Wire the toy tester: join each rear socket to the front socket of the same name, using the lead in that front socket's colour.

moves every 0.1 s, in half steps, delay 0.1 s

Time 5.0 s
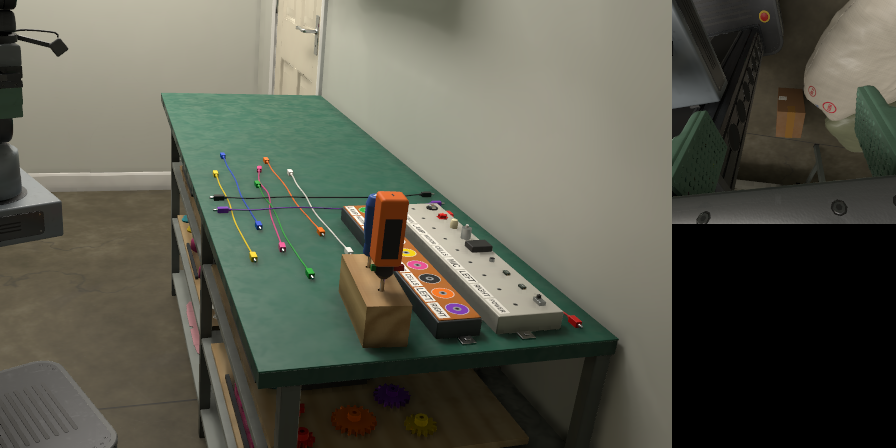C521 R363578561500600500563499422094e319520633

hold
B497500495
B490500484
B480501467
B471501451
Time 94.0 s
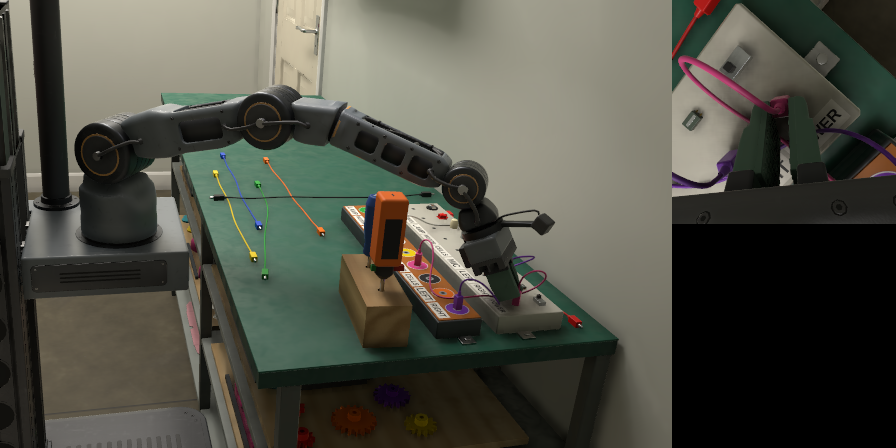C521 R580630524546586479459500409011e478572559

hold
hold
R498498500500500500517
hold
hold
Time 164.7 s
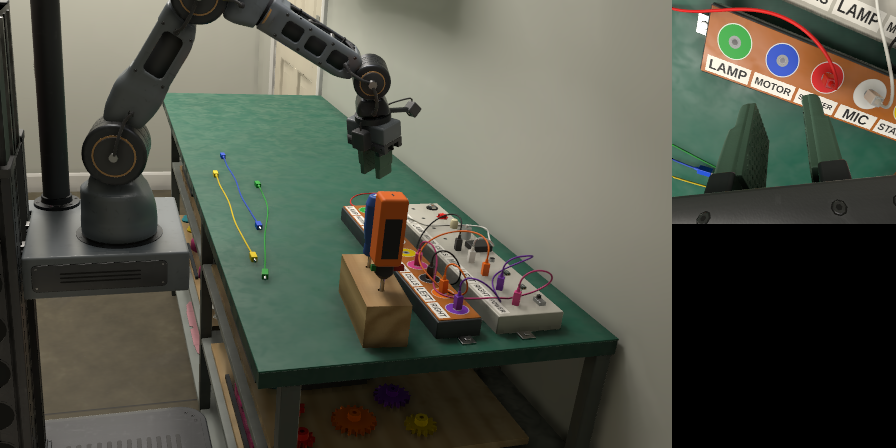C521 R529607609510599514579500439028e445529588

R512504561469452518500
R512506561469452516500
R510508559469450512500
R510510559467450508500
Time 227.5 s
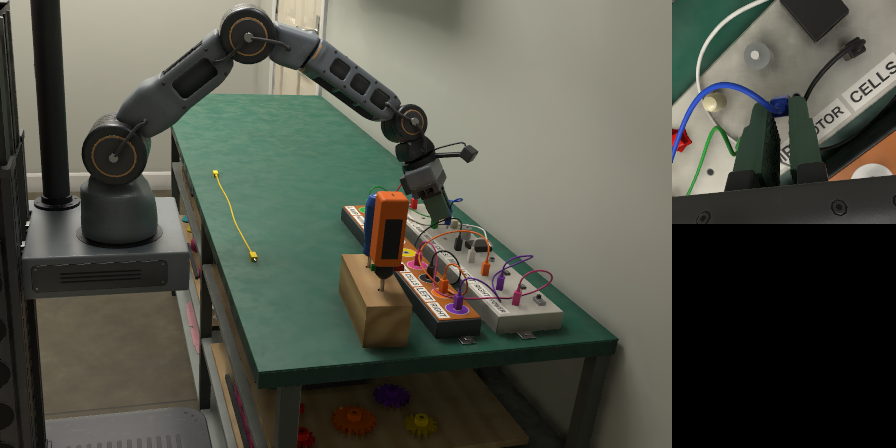C521 R562624593547587484468500405011e463543590

R497510492
R498506494
hold
R500500500
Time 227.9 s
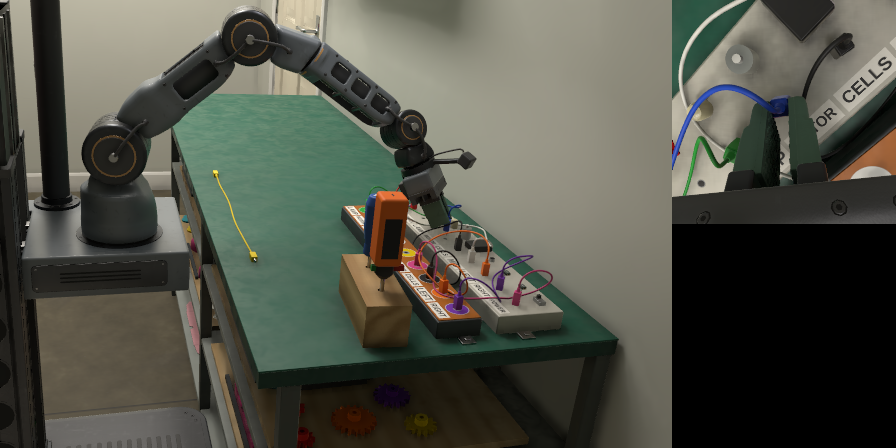C521 R561626591547587483466500406011e463543589

hold
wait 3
R500502500502500498500
R500506500
R500508498
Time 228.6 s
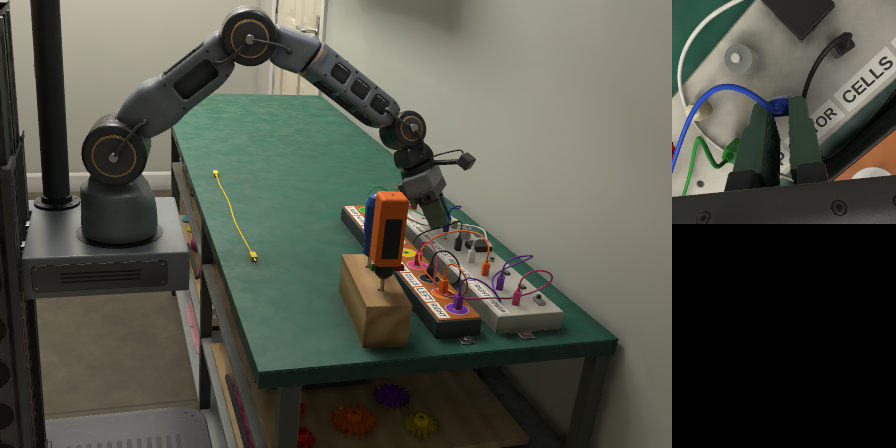C521 R561627591548587484466501406011e463543589

R500510498
R500512500
R500514500
R500518500
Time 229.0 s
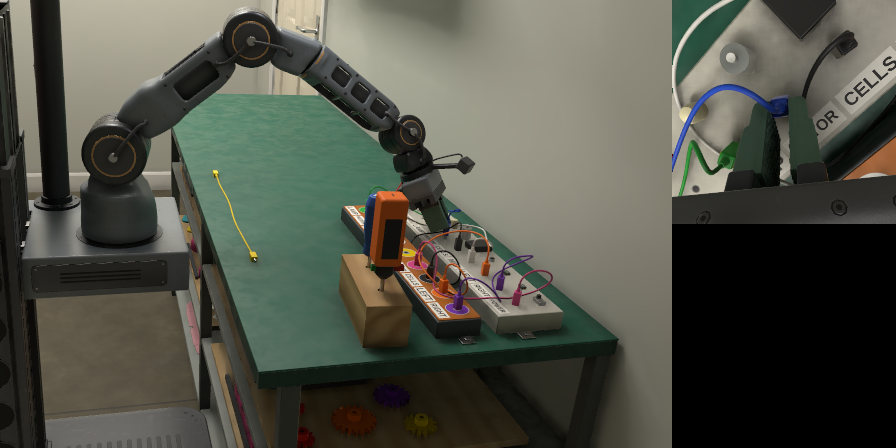C521 R561629591548586484466502406011e464544589

R500526500
R500532500
R500532500
R500520500
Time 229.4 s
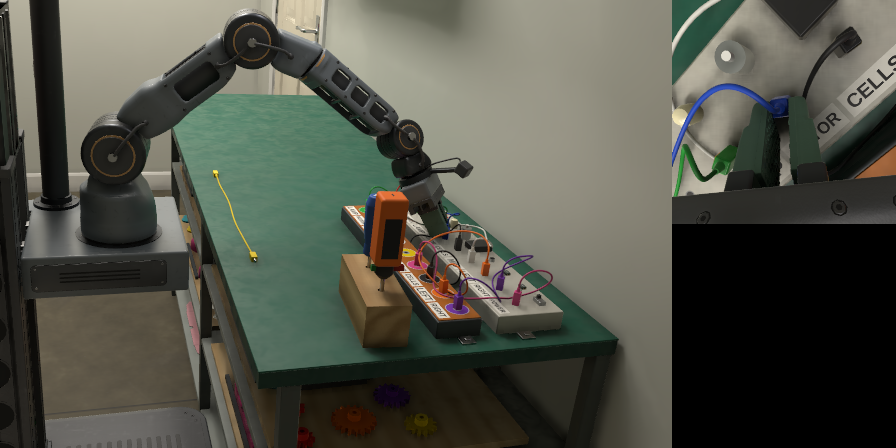C521 R561630591549585484466502406011e465545590

R500510500
R500500500
R500498500
hold
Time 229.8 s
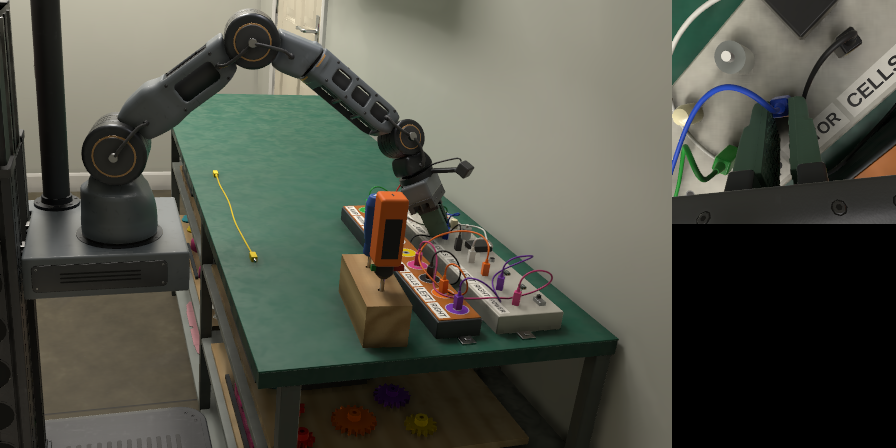C521 R561630591548586484466502406011e464545590

hold
hold
R500498500
R500496500
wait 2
R500496500500500500517
hold
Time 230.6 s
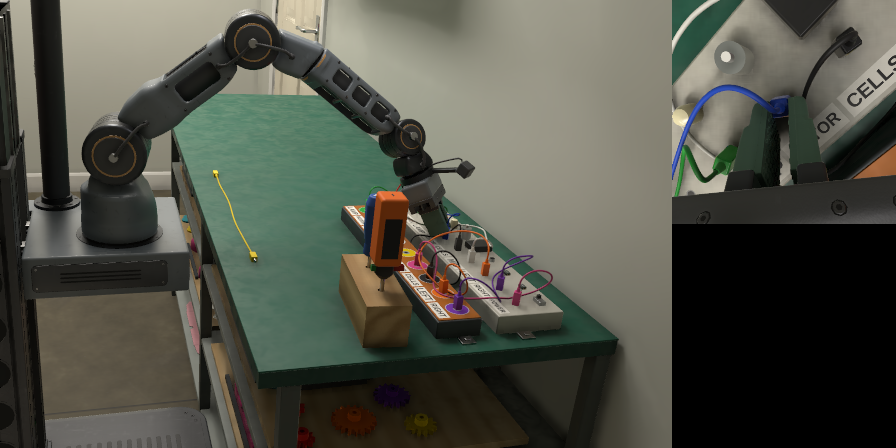C521 R561630591547587484466502406011e465545589

hold
hold
R498500500
hold
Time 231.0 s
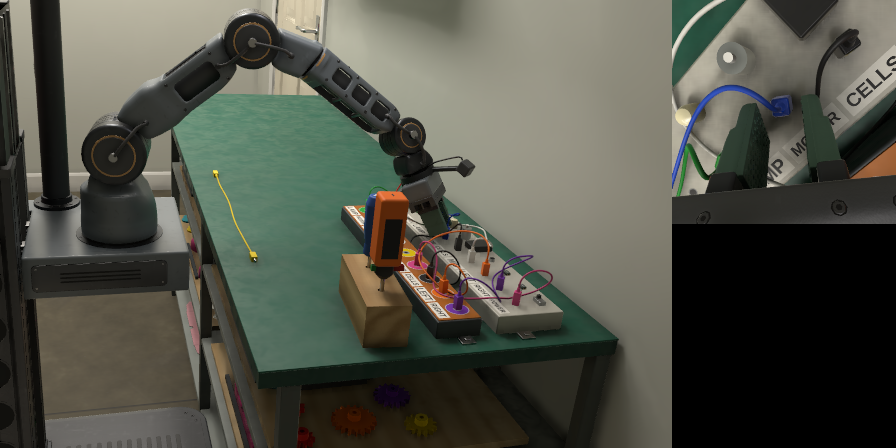C521 R561630591547587484466502406028e464544589

R496490502500500498500
R488470503
R476442506498494496500
R463414509492486495500
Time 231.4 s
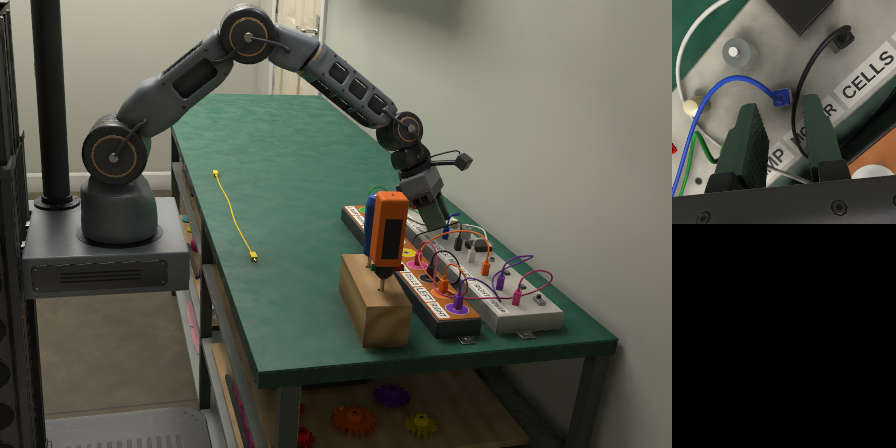C521 R559623592549586485468502405028e460540589

R448412508482476501500
R436432502471466510500
R431460495465460516500
R431480491461456523500
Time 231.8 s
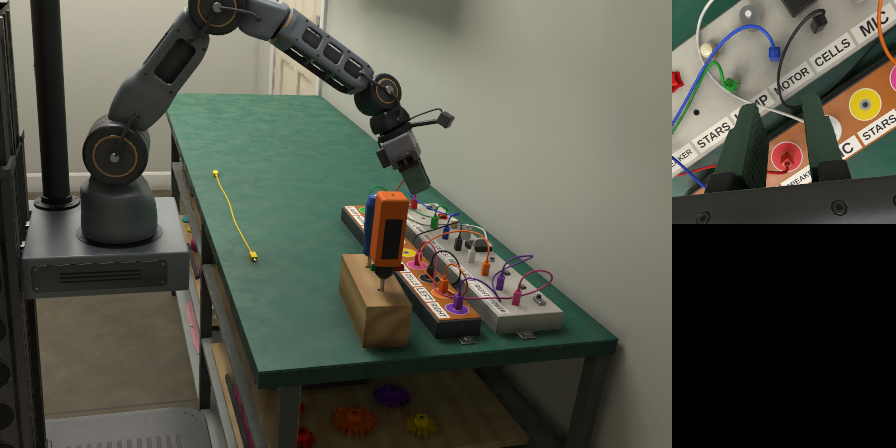C521 R546608593549585480491482402028e446529589

R431494489460456527500
R433502489460458529500
R433506489462458531500
R431508487462458533500
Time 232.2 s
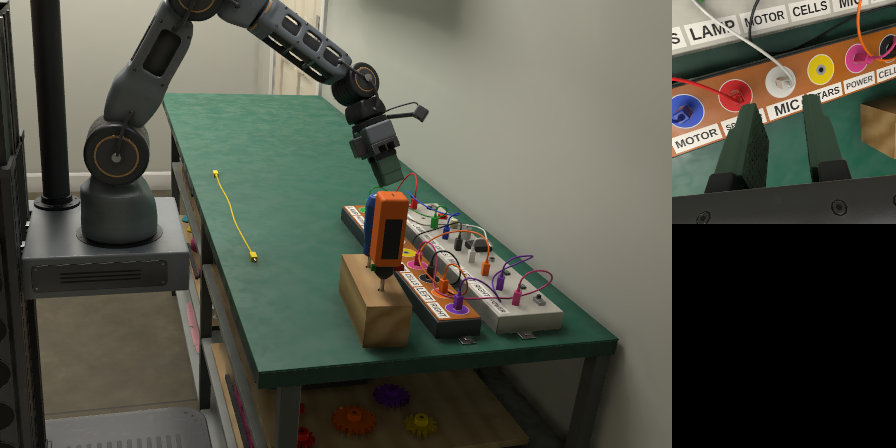C521 R533607591541586471523459412028e439526589

R429510487464460535500
R427510487464462537500
R423512487464462537500
R419514488462464537500
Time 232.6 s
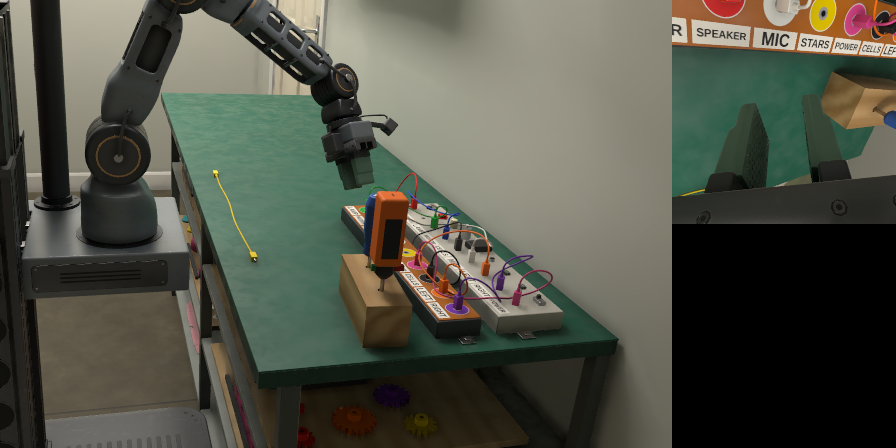C521 R515610588529585456563449441028e431523589

R417516486461466539500
R417518486461468539500
R415520484461470539500
R411522484459472539500
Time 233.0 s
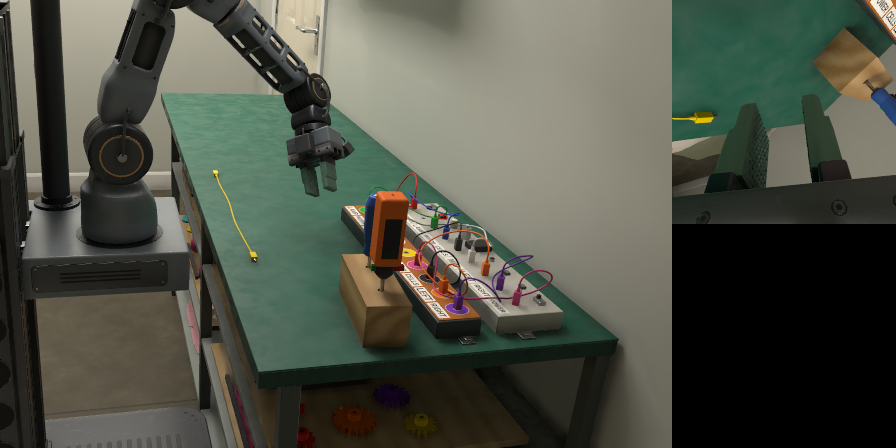C521 R496613585518576438587458475028e427521590

R409528484459472539500
R409536482459472541500
R418544478463480539500
R434550475468488536500
